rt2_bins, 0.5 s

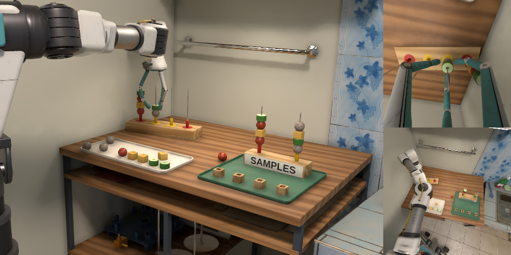R 517 -757 110, 0 0 -100, 100 1 0, 42, tips 0 -28 200, 24 14 199, -24 13 199. Base. Camera -1031 156 501, 79 -56 -26, -57 -82 2

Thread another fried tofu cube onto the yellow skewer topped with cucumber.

0 128 128 163 128 128 128 194 128 128 128 128 128 128 128 128 128 128 128 128
